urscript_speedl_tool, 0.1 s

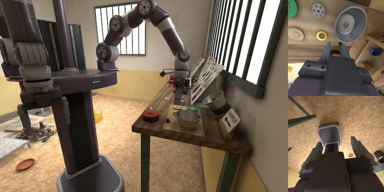R -315 229 382, 0 100 0, -77 0 -64, 94. L 169 230 605, -7 98 -19, -32 -20 -93, 34. Base. Camera 332, 0 31 95, 100 0 0

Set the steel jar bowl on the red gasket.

speedl(in_tool([0.000, 0.000, 0.000, 0.00, 0.00, 0.00]), a=5) # right
rq_move(0) # right
speedl(in_tool([0.135, -0.048, 0.025, -0.17, -0.02, 0.05]), a=5) # left
rq_move(162) # left
set_base([0.000, 0.000, 0.00])
